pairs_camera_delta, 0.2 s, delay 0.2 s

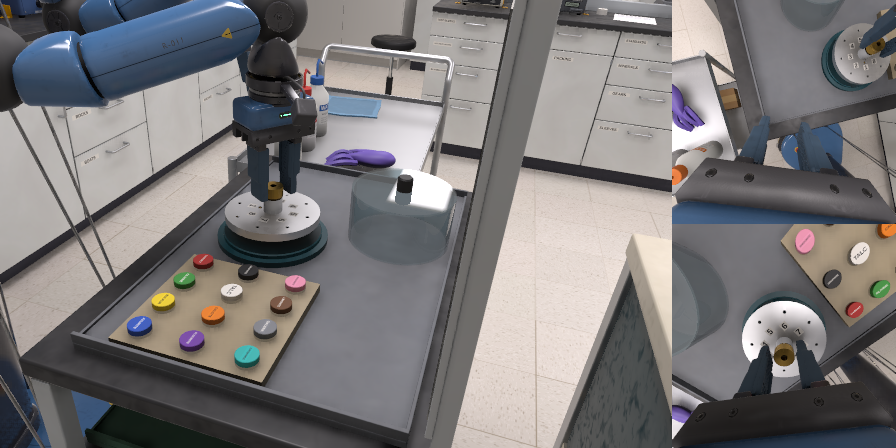R -84 -52 734, -6 87 50, -78 27 -56, 35. L -117 -227 905, 21 94 28, -66 34 -67, 40. Base. Camera 417, 6 -87 -50

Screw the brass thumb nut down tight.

R: position x=-1 y=+0 z=+0 rotation rx=+1.0 ry=-14.8 rz=-8.5 grip=-18 | base forward=+0 left=+0 turn_left=+0.0
